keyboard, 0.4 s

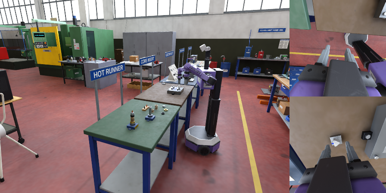R 551 686 2666, 0 100 -1, -30 -1 -95, 50. L 511 532 2055, 0 100 0, 51 0 86, 50. Base. Camera 763, 0 32 95, 100 0 0

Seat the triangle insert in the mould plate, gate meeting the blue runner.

-
